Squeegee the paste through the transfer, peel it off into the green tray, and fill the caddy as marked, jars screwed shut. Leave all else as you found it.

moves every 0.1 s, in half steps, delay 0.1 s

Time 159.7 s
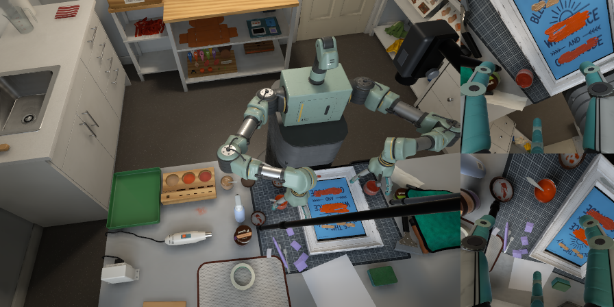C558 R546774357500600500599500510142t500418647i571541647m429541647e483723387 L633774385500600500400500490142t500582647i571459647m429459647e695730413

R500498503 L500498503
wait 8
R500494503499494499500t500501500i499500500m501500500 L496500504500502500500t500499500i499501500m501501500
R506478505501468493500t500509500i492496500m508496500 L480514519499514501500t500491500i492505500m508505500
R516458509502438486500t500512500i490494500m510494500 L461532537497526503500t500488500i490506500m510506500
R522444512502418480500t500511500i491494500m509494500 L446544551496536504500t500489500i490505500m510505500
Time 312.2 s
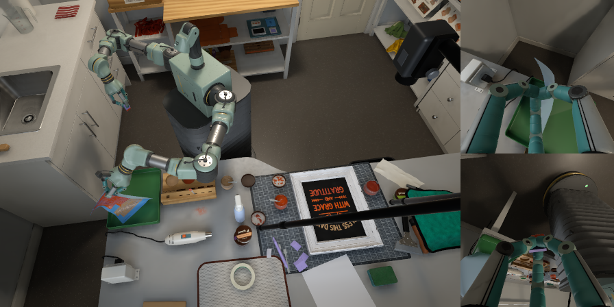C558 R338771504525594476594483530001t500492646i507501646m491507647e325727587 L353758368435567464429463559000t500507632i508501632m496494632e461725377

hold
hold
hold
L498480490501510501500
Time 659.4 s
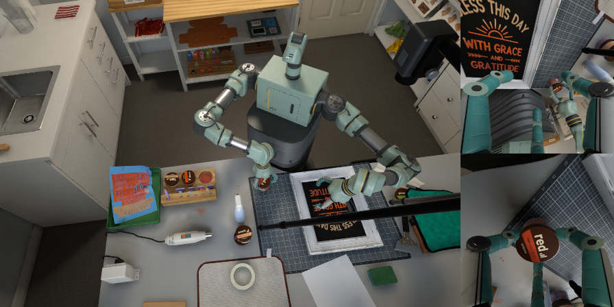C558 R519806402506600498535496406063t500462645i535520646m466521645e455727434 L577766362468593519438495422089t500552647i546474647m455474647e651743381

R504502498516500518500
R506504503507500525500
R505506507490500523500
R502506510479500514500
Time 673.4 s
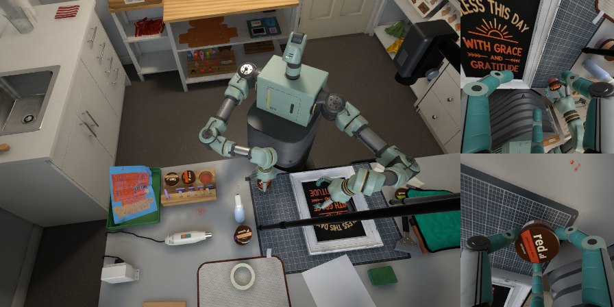C558 R520809401500600500516500599063t500461645i535519645m466520645e458757434 L577766362468593519438495422089t500552647i546474647m455474647e650744381

R499532504501628501500e504520504
R499536504501628501500e503526506
R499540504501628501500e503526506
R497540506503628500500e502526507
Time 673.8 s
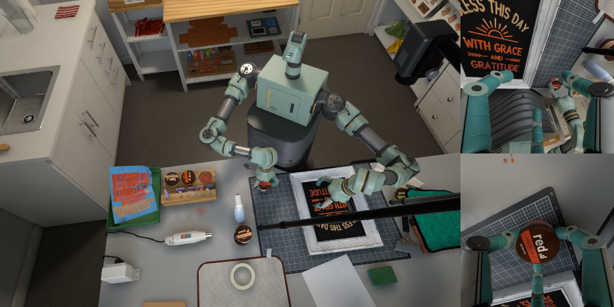C558 R520809401500600499581501559063t500460645i536518644m467521644e459757434 L577765363468593519438495422089t500552647i546474647m455474647e650744381

R497542506503628500500e502526507
R496540507501628499500m535475482e500528508
R498540509501622499500e503534508
R499540513501588499500
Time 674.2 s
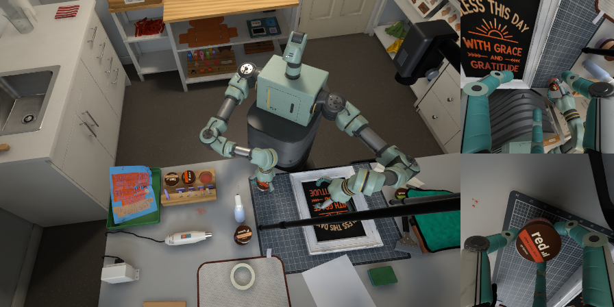C558 R520810400499600500599501487064t500460645i543511643m475525643e459757434 L577766362468593519438495422089t500552647i546474647m455474647e650744381

R502540513501548499500
hold
hold
hold
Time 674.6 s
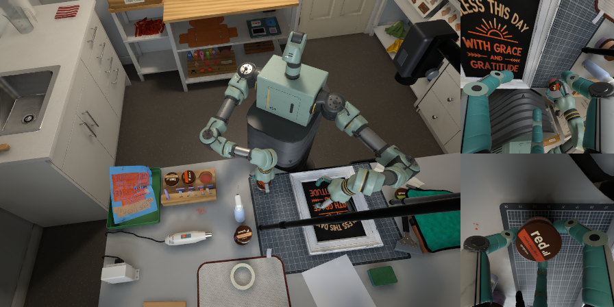C558 R520810400499600500592501461064t500459645i544509643m477525643e459757434 L577765362468593519438495422089t500552647i546474647m455474647e650744381

hold
R503538511
hold
hold
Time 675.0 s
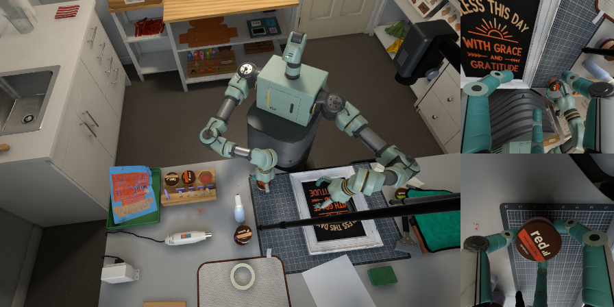C558 R520810400499600501592501461064t500459645i544509643m477525643e459757434 L577765362468593519438495422089t500552647i546474647m455474647e650744381

hold
R502516507i452488482m526473484
R499494504
R500466503t500533489i452488483m526474485
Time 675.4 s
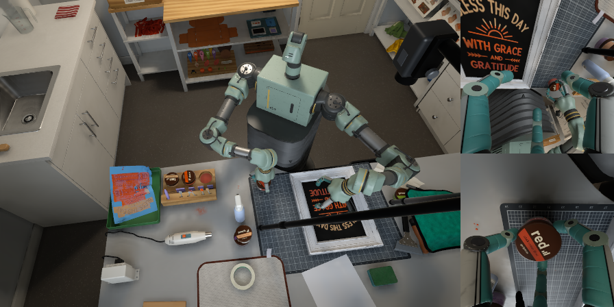C558 R520810401499600501592501461064t500459645i544510644m476524643e459757434 L577766362468593519438495422089t500552647i546474647m455474647e650744381

R499440501
R497420503t500531489i457481481m532476481
R493420505t500530489i460478481m535477480
R475432507499492499500
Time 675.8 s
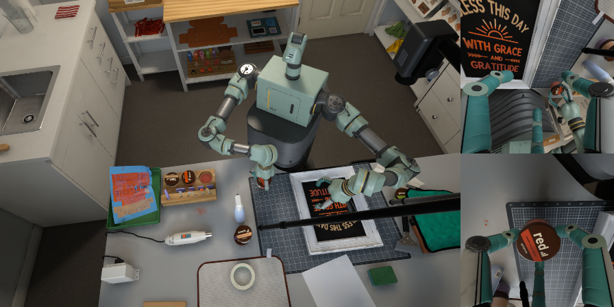C558 R519800400500600501591501458064t500461645i539517645m470523646e459752433 L577766362468593519438495422089t500552647i546474647m455474647e650744381

R454446509500480500500m536478479
R421468515500466500500
R399484519500456500500i460478481
R382496523500452500500
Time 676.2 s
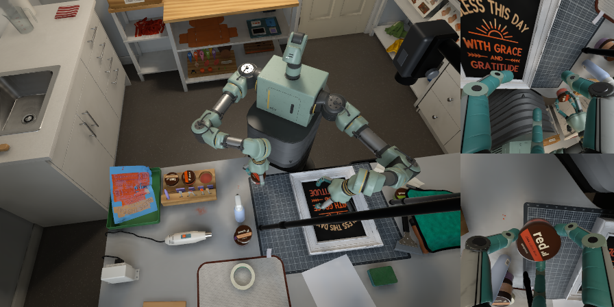C558 R510791402500600500596500471064t500461645i540515645m472524645e452744436 L577766362468593519438495422089t500552647i546474647m455474647e650744381

R379498523500450500500m534478480
R379500523500448500500
R379498523500448500500t500530490i459478481m534478481
R379500523500448500500
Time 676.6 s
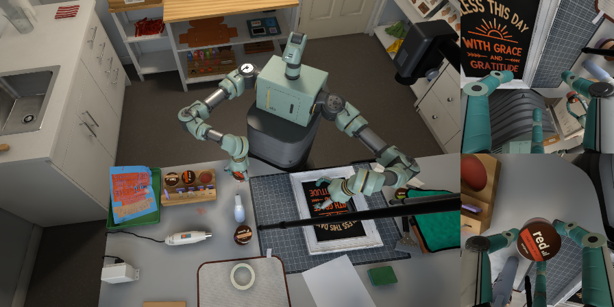C558 R488792405500600500600500503064t500461645i542514645m474525644e437739449 L577765362468593519438495422089t500552647i546474647m455474647e650744381

R379498523500450500500
R379500523500448500500
R379498523499448501500i457480480m531478482
R382498523499450501500
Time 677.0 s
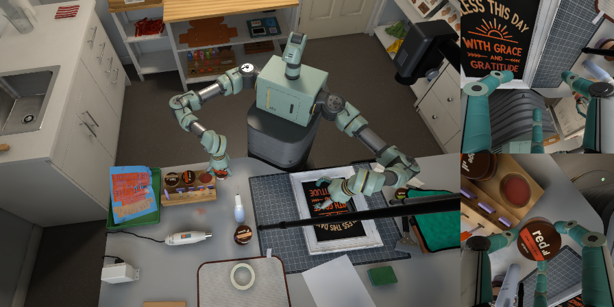C558 R466792409500600500594499534064t500460645i543512645m476525644e426735464 L577766362468593519438495422089t500552647i546474647m455474647e650744381

R391498522500454500500
R424498515500468500500
R459498509500482500500
R487498505
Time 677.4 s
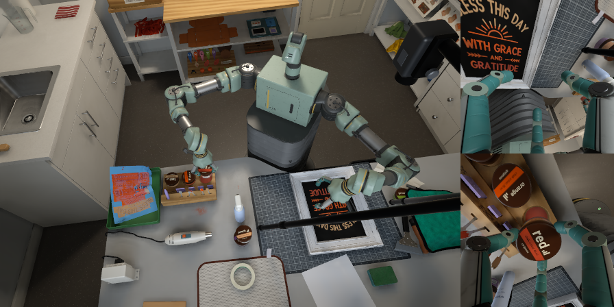C558 R449792412501600500582499557064t500460645i543512645m476525644e420732476 L577765362468593519438495422089t500552647i546474647m455474647e650744381

R497498503
hold
hold
hold
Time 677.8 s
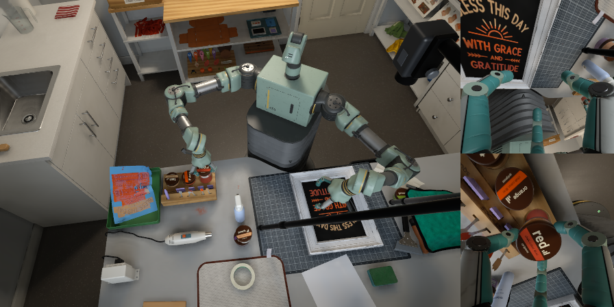C558 R448792412500600500581500558064t500460645i543512645m476525644e419732477 L577766362468593519438495422089t500552647i546474647m455474647e650744381

hold
R499524501t499526492i462482484m526482486
R497552500t499522494i465484487m523484489
R496566502t499520495i468485489m520486491
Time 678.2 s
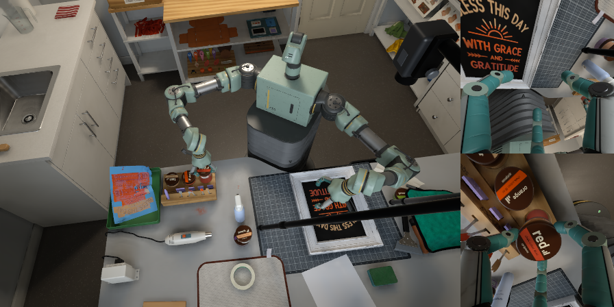C558 R448794412500600500581500558064t500460646i543512645m476525644e419732477 L577766362468593519438495422089t500552647i546474647m455474647e650744381

R499558501t499519495i470486490m518487492
R499542501t499518496i472487491m517489493
R500530503t499517496i473488492m516490494
R500524503i474488493
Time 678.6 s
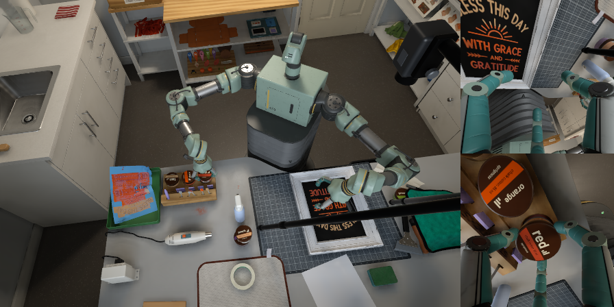C558 R447805412500600500581499558065t500459646i543512645m475525644e419739476 L577766362468593519438495422089t500552647i546474647m455474647e650744381

R502526504t499516497i474489493m515490495
R501520501t499516497m514490495
hold
R500506503500500500500t499515497i475489494m514491495
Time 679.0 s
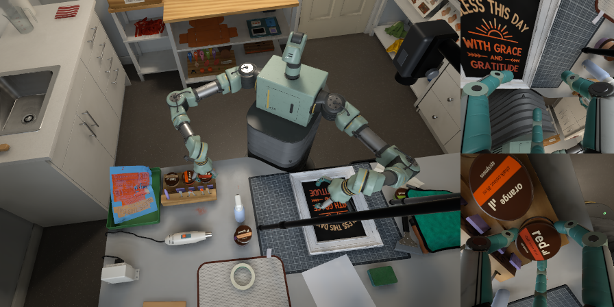C558 R447808412500600500581500558065t500459646i544512645m475525644e420741476 L577765362468593519438495422089t500552647i546474647m455474647e650744381

Rt499515497
Rt499515497
Rt499515497
Rt499511498i481492496m511493497
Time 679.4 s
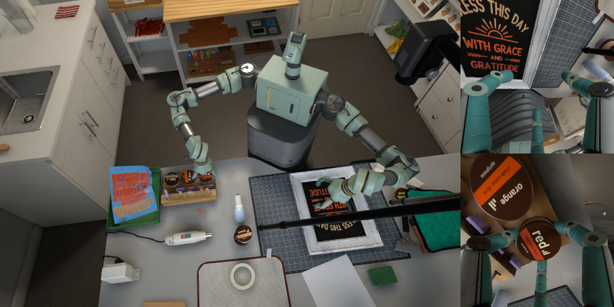C558 R447808412499600500581500558065t500459646i544512645m475525644e420741476 L577766362468593519438495422089t500552647i546474647m455474647e650744381

Rt500504499i493497499m504498499
R500504503t500499500i501500500m499500500
R500502503t500498500i501501500m498501500
R500500503t500497500i502501500m497501500
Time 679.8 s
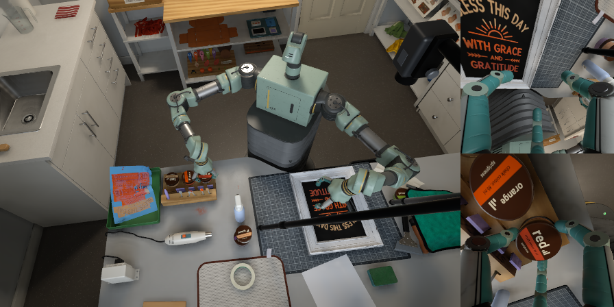C558 R447808412499600500581500558068t500458646i546513645m475526644e420741476 L577766362468593519438495422089t500552647i546474647m455474647e650744381

Rt500496500i502502500m496502500
R500492503t500494500i504506501m488502501
R500474503i500510501m487500501
R500456503i496509501m489498501
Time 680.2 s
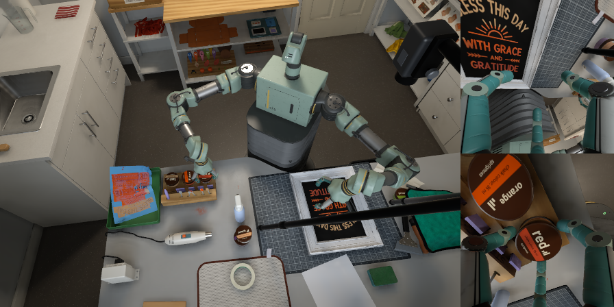C558 R447808412500600500581500558079t500452646i549517646m467528645e420741476 L577766362468593519438495422089t500552647i546474647m455474647e650744381

R500436503i495505500m494498501
R502426504i496502500
R506418511
R512416522m499499500
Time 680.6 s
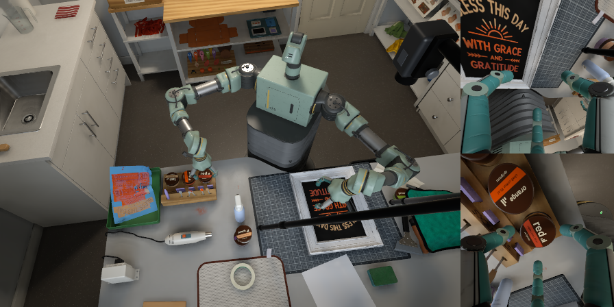C558 R448797412500600500581500558083t500451646i544524646m458526646e419736477 L577766362468593519438495422089t500552647i546474647m455474647e650744381

R519414533
R523414543
R526416545
R525424544
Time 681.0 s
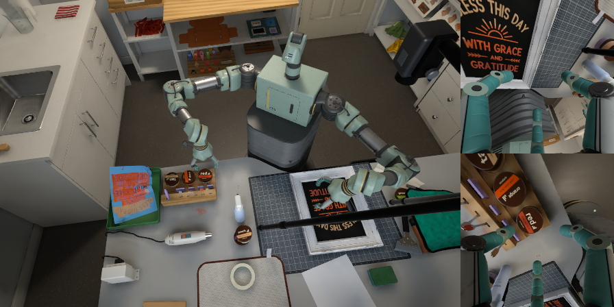C558 R451782418500600500581500558083t500451646i543524646m457525646e418727480 L577766362468593519438495422089t500552647i546474647m455474647e650744381

R517446532
R508470518
hold
hold
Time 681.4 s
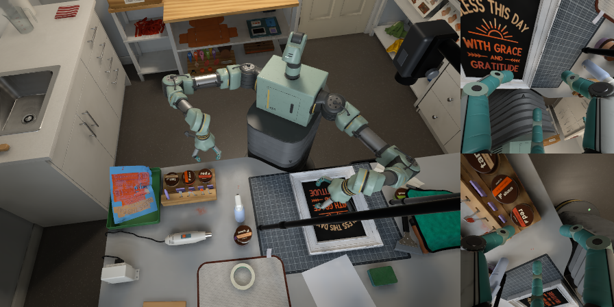C558 R454773423500600500581500558083t500451646i543524646m457525646e418721483 L577766362468593519438495422089t500552647i546474647m455474647e650744381

hold
hold
hold
hold
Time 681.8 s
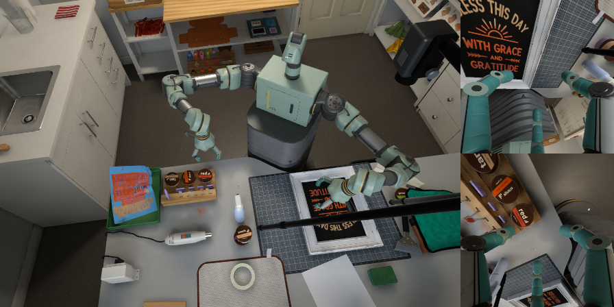C558 R454773423500600500581500558083t500451646i543524646m457525646e418721483 L577766362468593519438495422089t500552647i546474647m455474647e650744381

hold
hold
hold
hold
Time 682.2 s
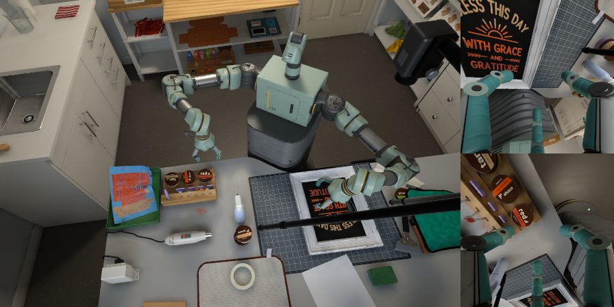C558 R454773423500600500581500558083t500451646i543524646m457525646e418721483 L577766362468593519438495422089t500552647i546474647m455474647e650744381

hold
hold
hold
hold
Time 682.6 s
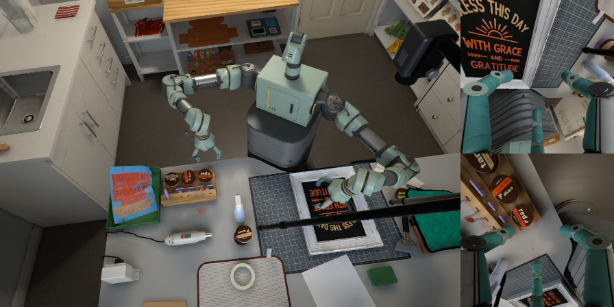C558 R454773423500600500581500558083t500451646i543524646m457525646e418721483 L577766362468593519438495422089t500552647i546474647m455474647e650744381

hold
hold
hold
hold
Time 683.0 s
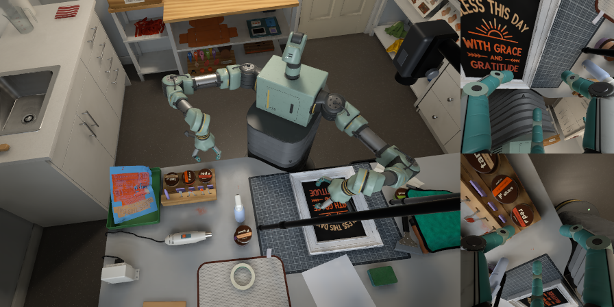C558 R454773423500600500581500558083t500451646i543524646m457525646e418721483 L577766362468593519438495422089t500552647i546474647m455474647e650744381

hold
hold
hold
hold
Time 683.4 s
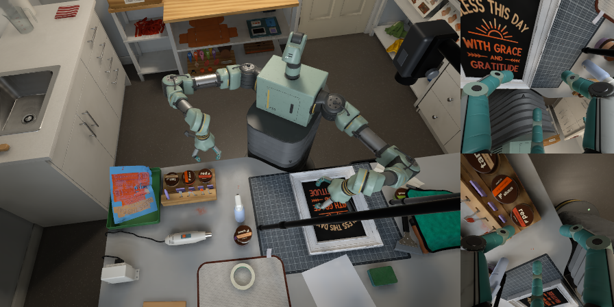C558 R454773423500600500581500558083t500451646i543524646m457525646e418721483 L577766362468593519438495422089t500552647i546474647m455474647e650744381

hold
hold
hold
hold
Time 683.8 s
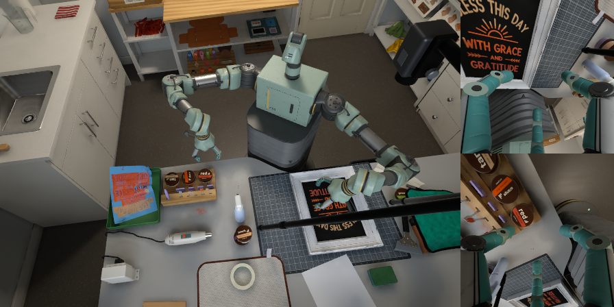C558 R454773423500600500581500558083t500451646i543524646m457525646e418721483 L577766362468593519438495422089t500552647i546474647m455474647e650744381

hold
hold
hold
hold
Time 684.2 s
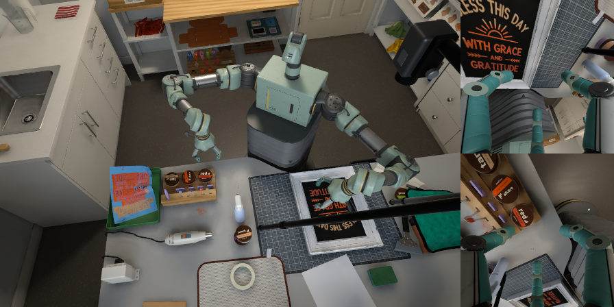C558 R454773423500600500581500558083t500451646i543524646m457525646e418721483 L577766362468593519438495422089t500552647i546474647m455474647e650744381

done
